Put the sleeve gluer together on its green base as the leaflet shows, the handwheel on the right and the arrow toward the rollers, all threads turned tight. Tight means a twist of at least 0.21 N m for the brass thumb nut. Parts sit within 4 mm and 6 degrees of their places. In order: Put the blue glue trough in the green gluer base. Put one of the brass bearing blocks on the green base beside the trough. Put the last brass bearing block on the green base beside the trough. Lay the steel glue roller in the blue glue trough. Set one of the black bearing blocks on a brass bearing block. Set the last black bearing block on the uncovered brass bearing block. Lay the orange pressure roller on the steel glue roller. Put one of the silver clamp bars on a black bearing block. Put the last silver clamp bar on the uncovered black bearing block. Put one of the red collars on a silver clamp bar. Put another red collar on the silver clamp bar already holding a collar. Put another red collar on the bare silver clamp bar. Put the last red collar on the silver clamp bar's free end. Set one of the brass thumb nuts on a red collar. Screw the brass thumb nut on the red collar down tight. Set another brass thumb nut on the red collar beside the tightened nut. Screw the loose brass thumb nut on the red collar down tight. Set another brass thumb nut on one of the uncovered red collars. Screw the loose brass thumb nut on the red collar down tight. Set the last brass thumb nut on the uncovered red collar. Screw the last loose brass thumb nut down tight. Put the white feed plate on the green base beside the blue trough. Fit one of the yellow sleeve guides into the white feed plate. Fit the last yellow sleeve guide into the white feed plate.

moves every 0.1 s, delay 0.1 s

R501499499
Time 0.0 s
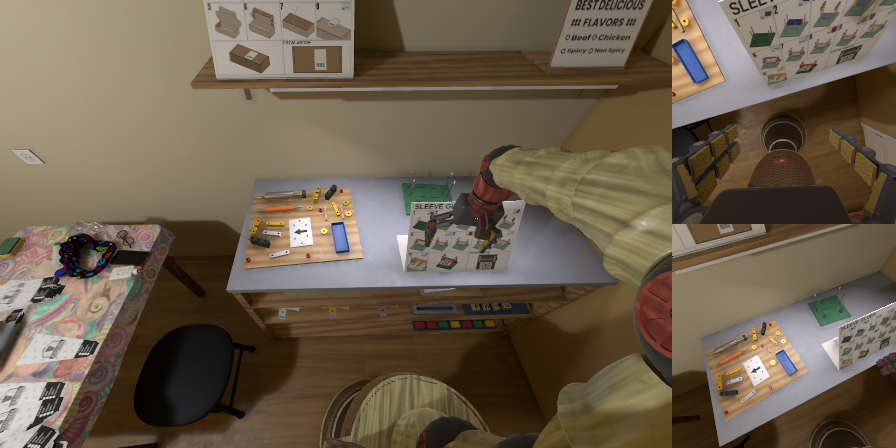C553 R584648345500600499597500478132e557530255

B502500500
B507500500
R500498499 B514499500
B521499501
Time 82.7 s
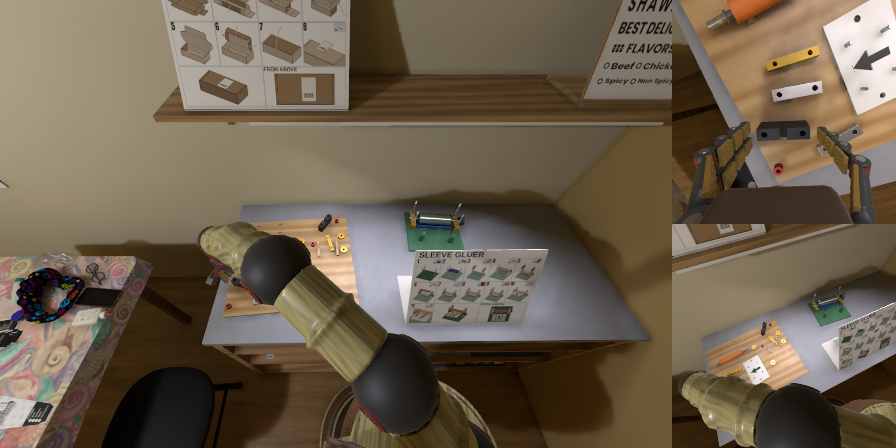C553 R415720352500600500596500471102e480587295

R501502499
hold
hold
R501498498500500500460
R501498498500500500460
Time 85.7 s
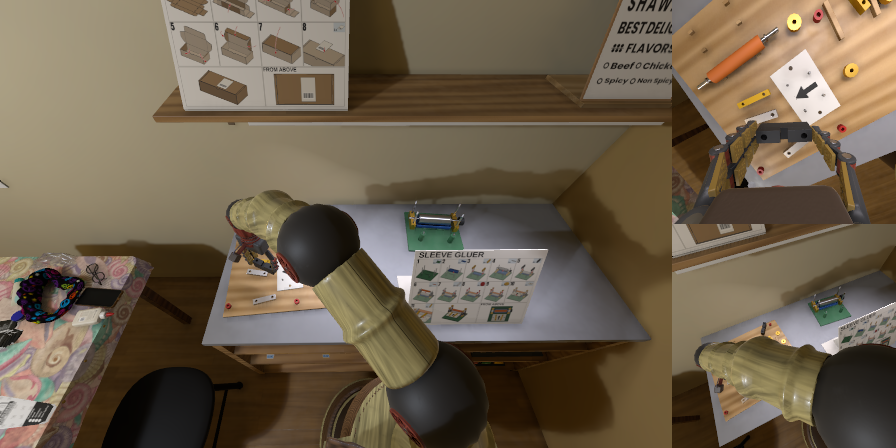C553 R441699360499600500590501457084e499568294

R555491517501510499500
R555491517501509500500
R555491517500509500500
R555491517500509500500
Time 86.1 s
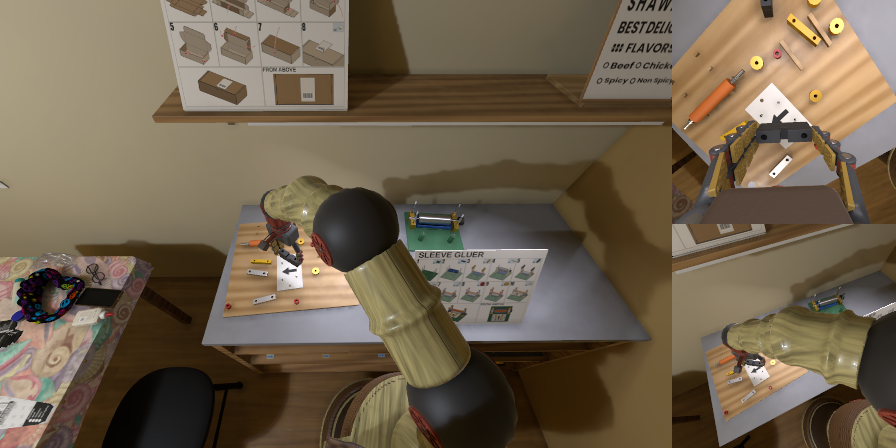C553 R463697367499600501583502445084e511562296

R555491517500510499500
R555492517501510499500
R555491517501509500500
R555491517500509500500
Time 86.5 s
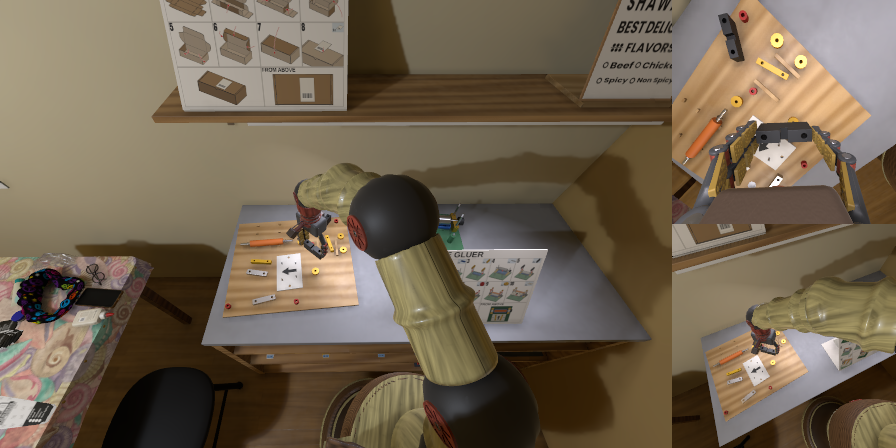C553 R485694375498600501575502434084e522559297

R555491517500509500500
R555491518500510499500
R555491517501510499500
R555491517501510500500
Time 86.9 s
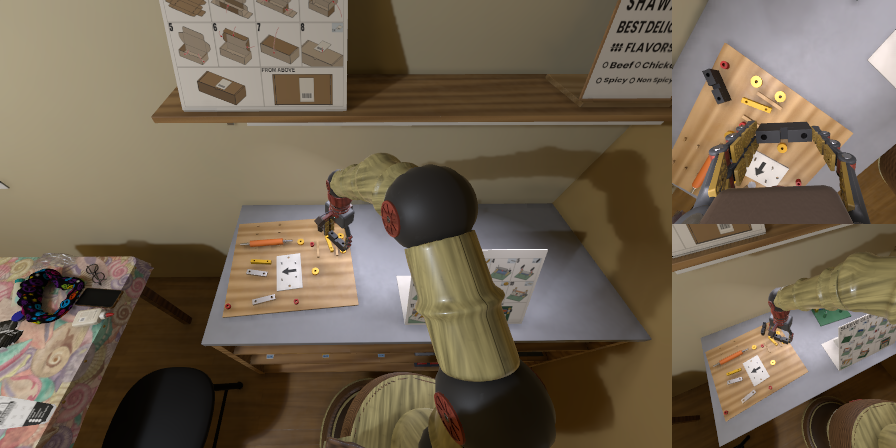C553 R507691382498600501566502425084e532557300

R555491517500509500500
R555491517500509500500
R555492517500509499500
R555492517501509500500
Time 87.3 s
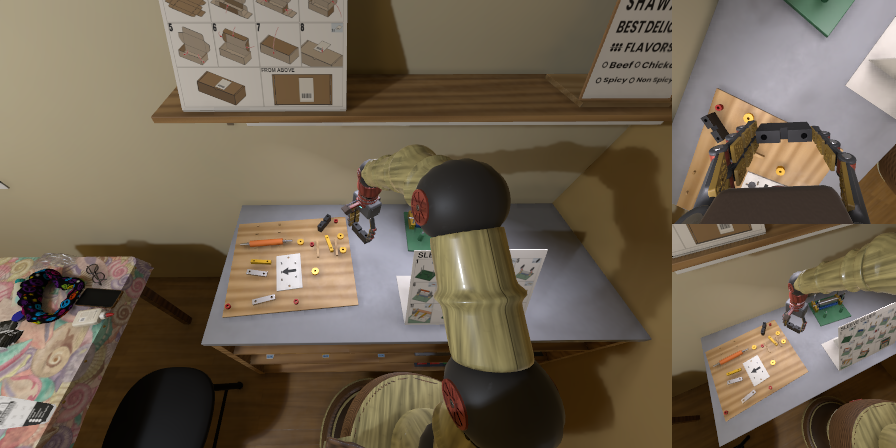C553 R529688390497600501555503417084e542557302

R555493517501510500500
R555494517500510500500
R555495517500509499500
R556496517500509500500
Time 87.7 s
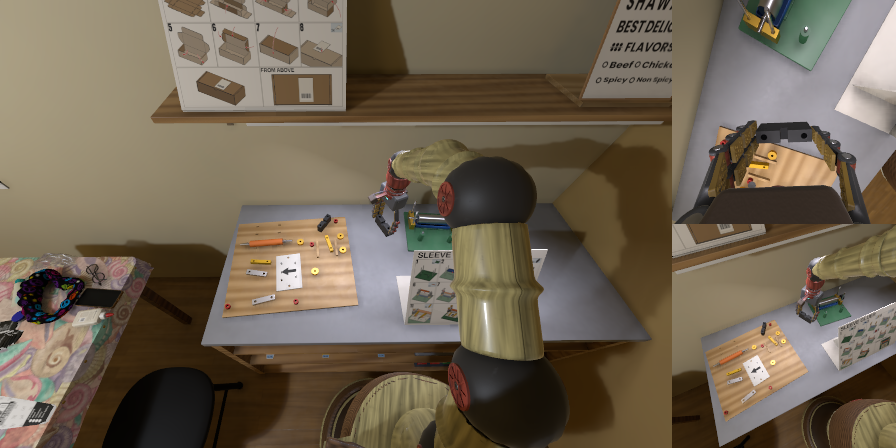C553 R551686397497600502543503410084e552559306

R556496517501510500500
R556496517501510500500
R555497517501509499500
R555499516500509500500
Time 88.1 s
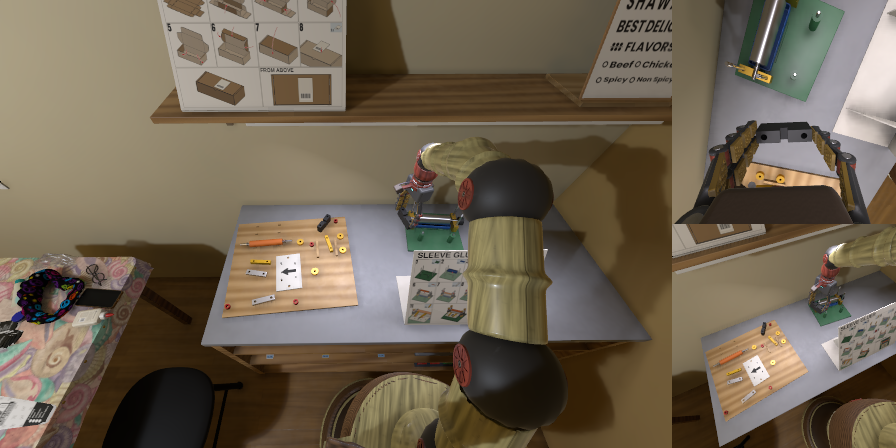C553 R573685404497600502530503405084e562564310

R555498517500509500500
R555498517500509500500
R555498517501509500500
R555498517501510500500
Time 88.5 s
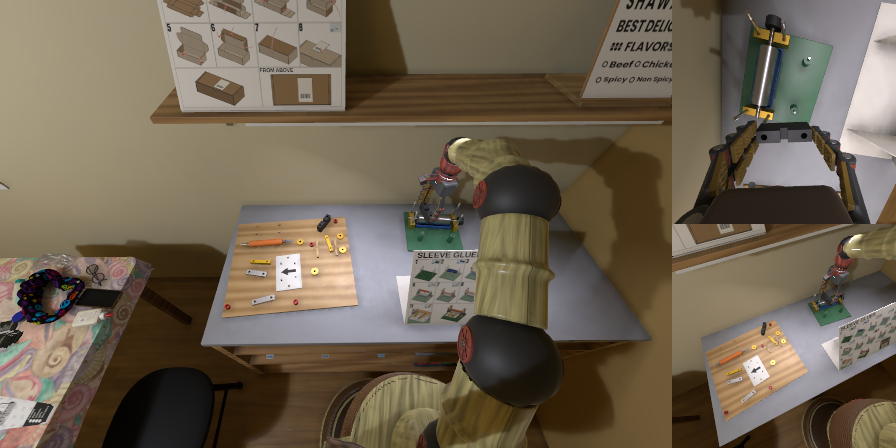C553 R595686411496600502518503402084e573572316

R555498517501510500500
R553498516501509500500
R550498515501508500500
R543498513501507499500
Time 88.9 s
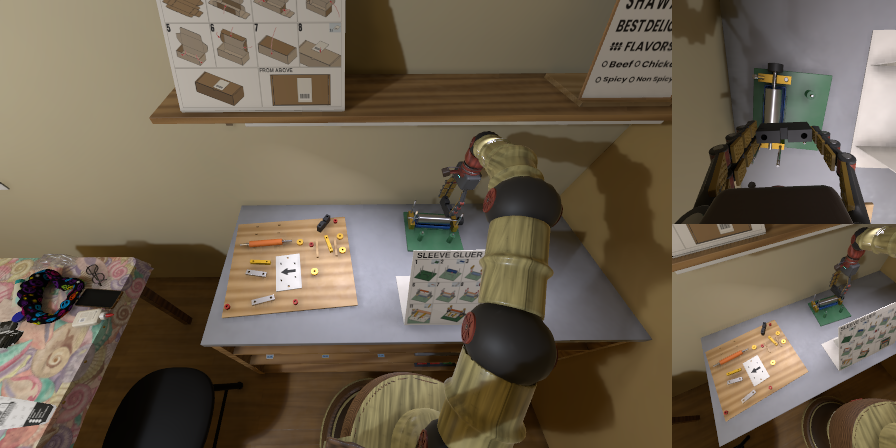C553 R617686419496600503504503400084e584583322

R537498511500507499500
R529498508500506500500
R524497507501504500500
R517498504501503500500
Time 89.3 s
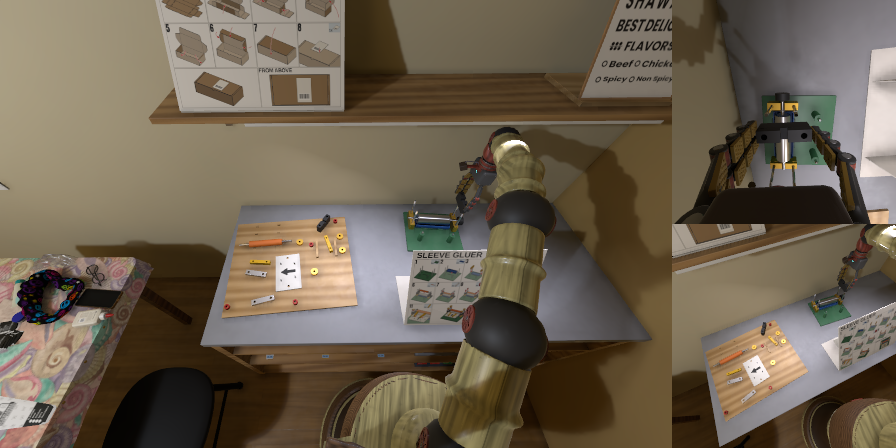C553 R633686424496600503495503400084e593597326

R511498502
hold
hold
hold
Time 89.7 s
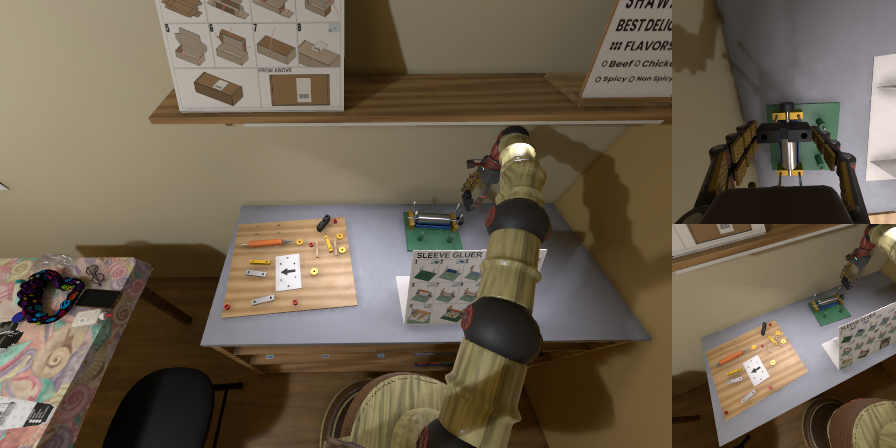C553 R639686426496600504492503400084e596603328

hold
hold
hold
hold
R499498497
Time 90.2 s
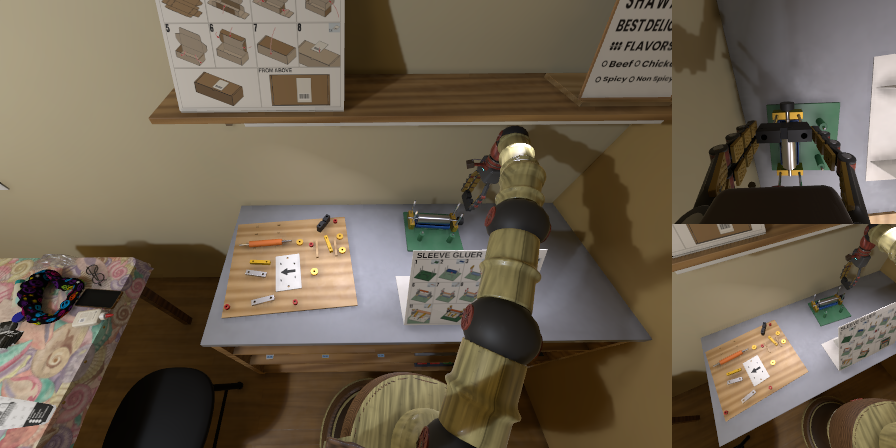C553 R639686426496600504492503400084e596603328

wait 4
R498498498
R497498498
hold
R497498497
hold
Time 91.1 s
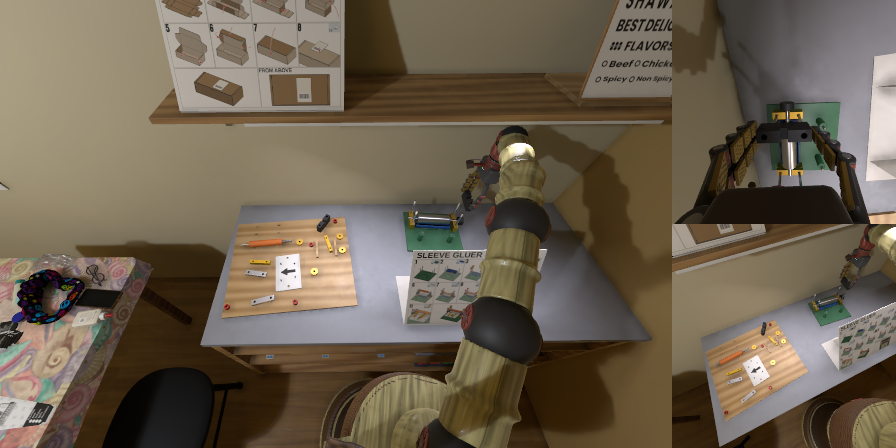C553 R638686426496600504492503400084e595603328

hold
hold
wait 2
R494503495
R490508493
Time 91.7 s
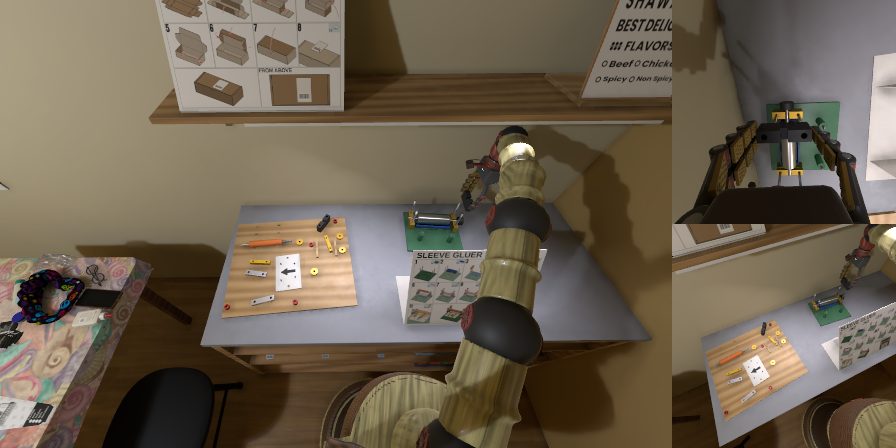C553 R638686425496600504492503400084e595602328

R491510493
R496507496
R499506498
R500507499
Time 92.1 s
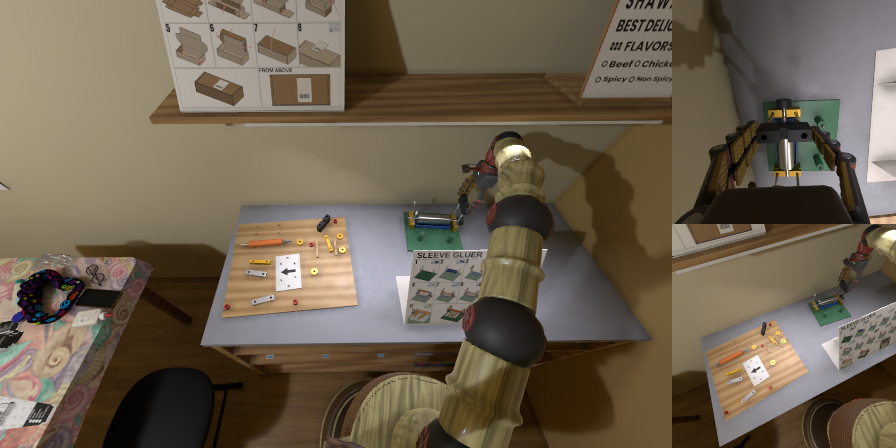C553 R636690424496600504492503400084e594599327

R499506498
R499505497
R499502497
hold
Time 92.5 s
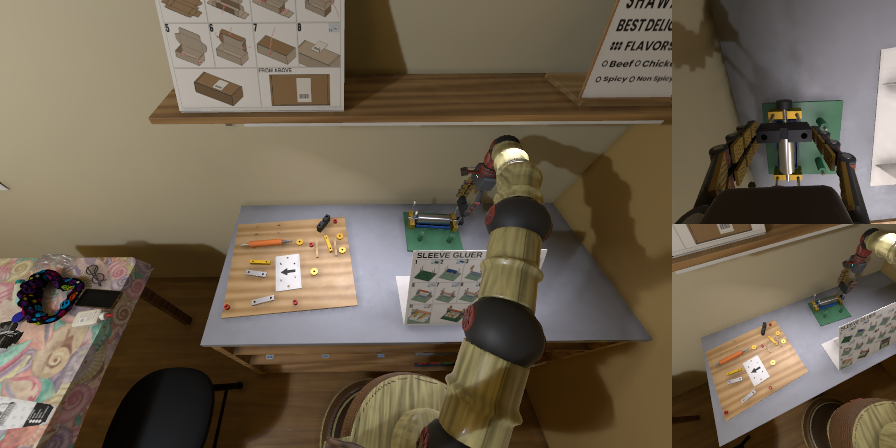C553 R636693424496600504492504400084e594601327

hold
R500502496
R500505495
R500509496499500499500
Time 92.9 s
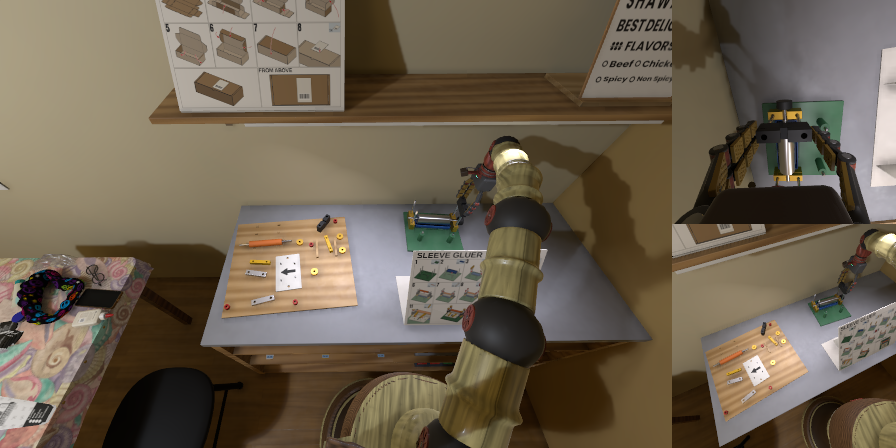C553 R636694424496600504492504400084e594601327

R498511497497500498500
R498514498496500497500
R498516498496500497500
R498518498
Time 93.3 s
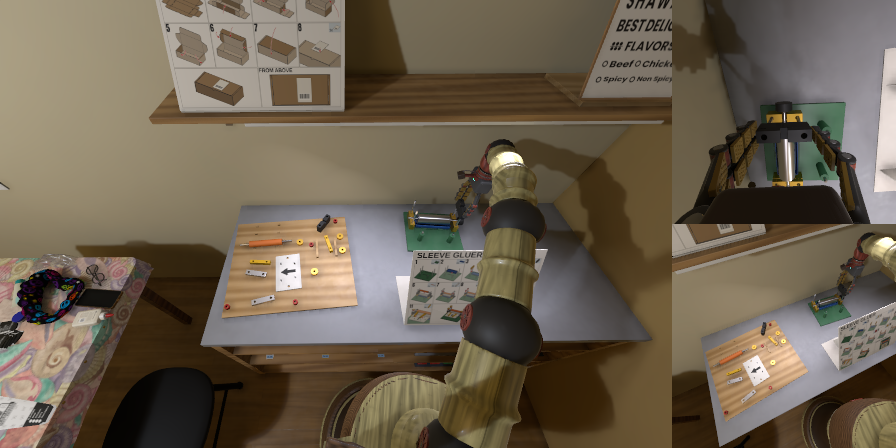C553 R636698424498600502492502400084e594605328

R499520497499500499500
R499521497
R499521497
R499517497
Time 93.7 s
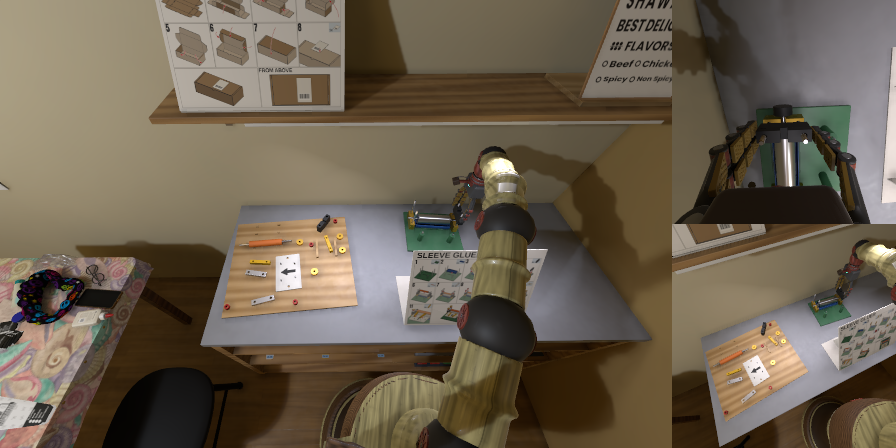C553 R636707424500600500492500400084e594610330

R499510497
R499503497
hold
hold
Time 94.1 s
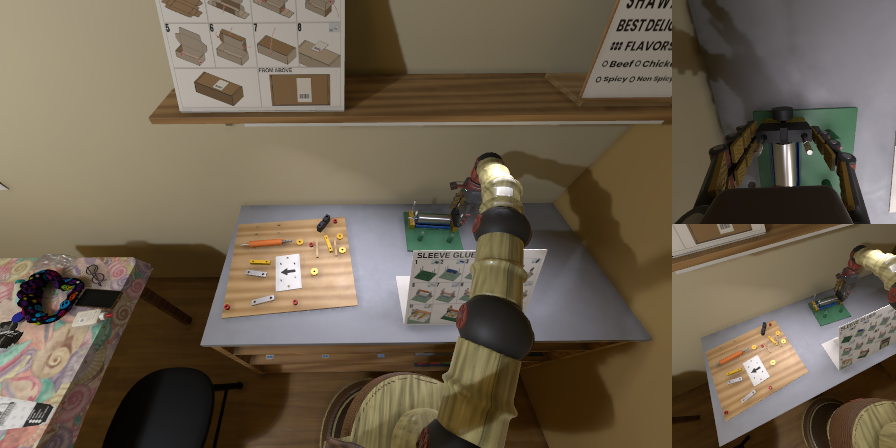C553 R636712424500600500492500400084e594613331

R499501497500500500510
hold
hold
hold
hold
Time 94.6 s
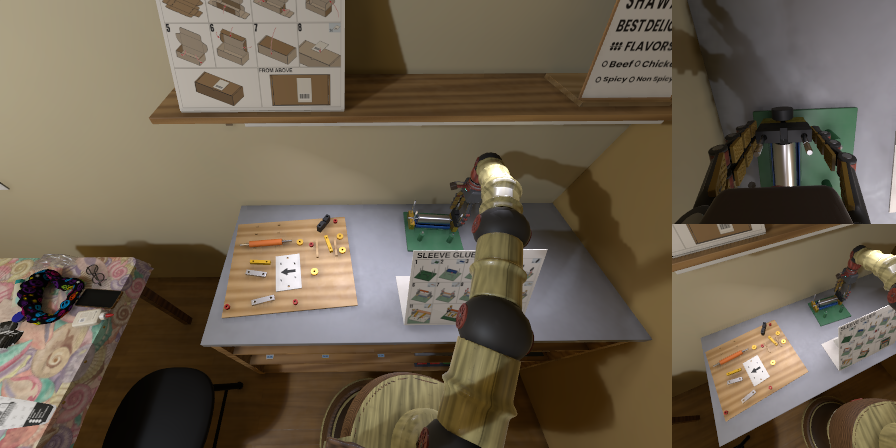C553 R636712424500600500492500400086e594613331

hold
hold
hold
R499486498
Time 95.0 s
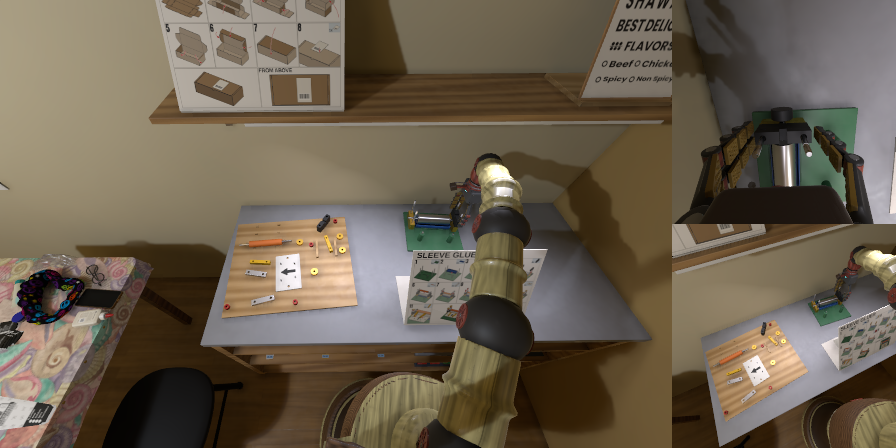C553 R636712424500600500492500400094e594613331

R499473498
R499459498500500500500
R498457497
R496460497
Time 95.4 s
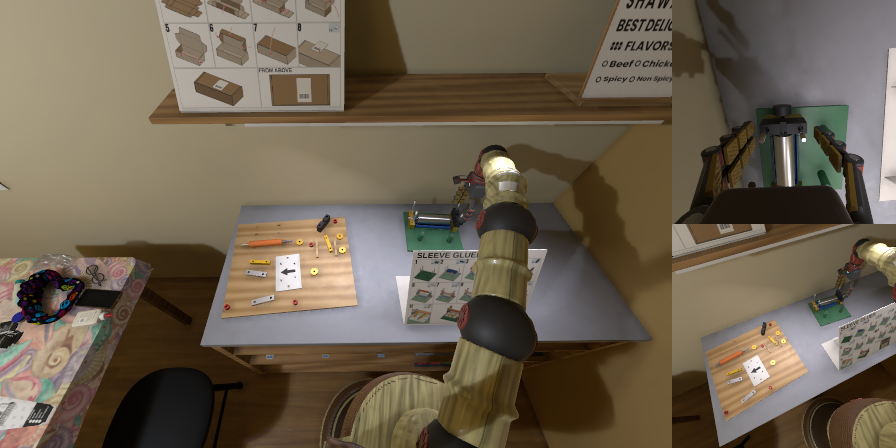C553 R636702424500600500492500400094e593608330

R492467496500500500508
R482478495500501500500
R472487494500503500500
R459495492500504500500
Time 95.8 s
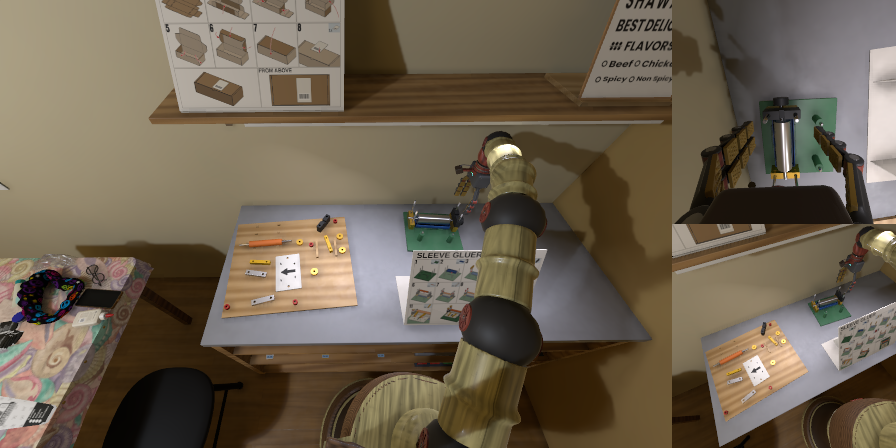C553 R631690423500600500491500400094e591599328

R449496491500504500500
R442497490500505500500
R441498489499505500500
R441499489499505501500
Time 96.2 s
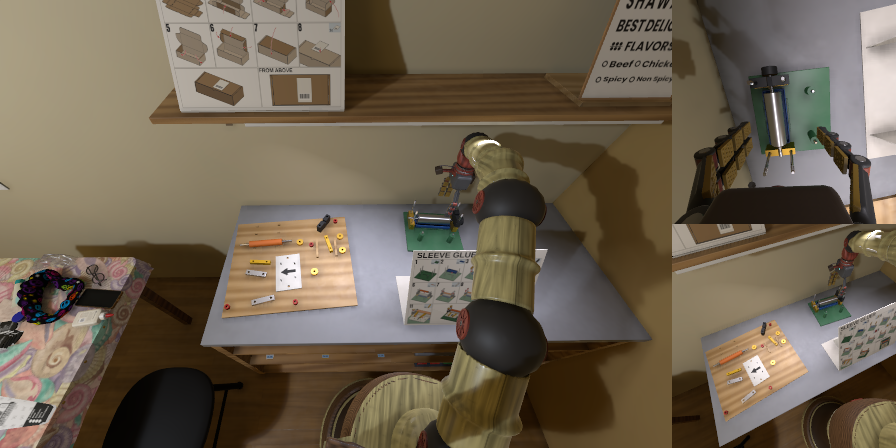C553 R611690420501600500484500401102e581586325

R442499489500505501500
R442498490500505501500
R442498489500505501500
R442498489500505501500
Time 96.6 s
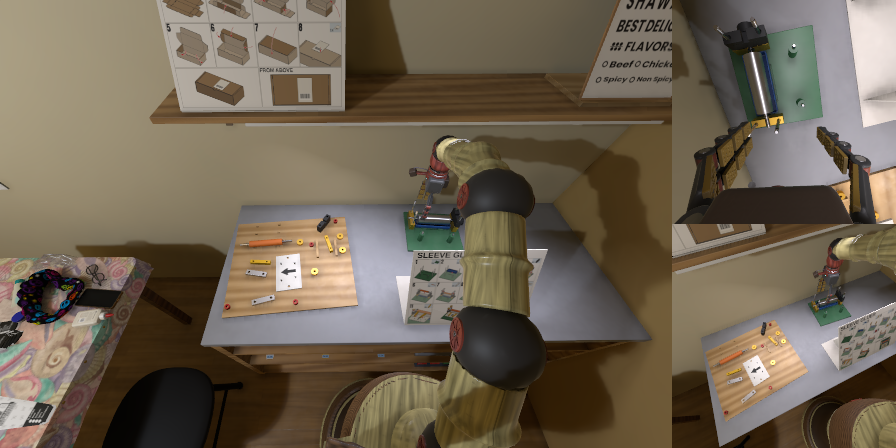C553 R587690417501600500477500403102e569578321

R442499489500505501500
R442499491500505501500
R442501492500505501500
R442503494500505501500
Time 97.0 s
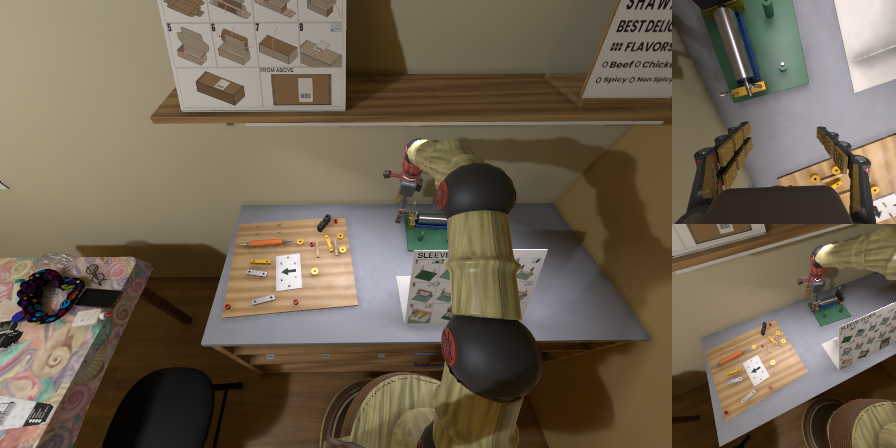C553 R564690414501600500470500405102e558572319

R443506497500505501500
R443509500500505501500
R444512503500505501500
R445515506500506501500
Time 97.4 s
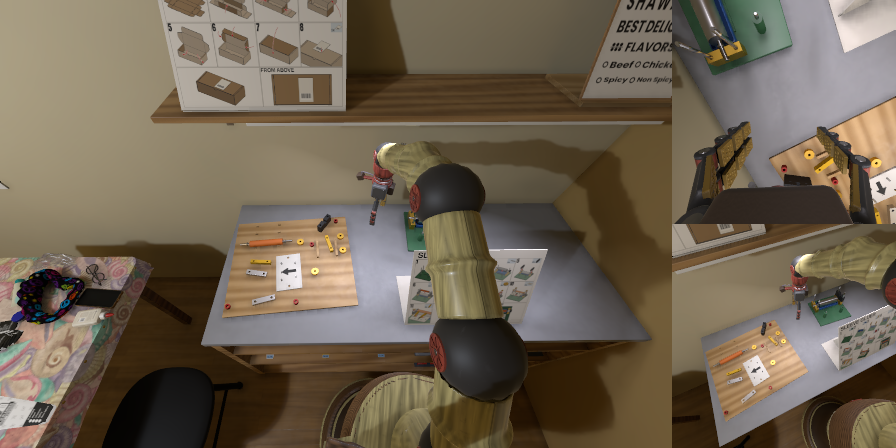C553 R540694413500600500463500407102e547573319

R446517509500506501500
R447519511500505501500
R448520513501505501500
R451520512501505500500
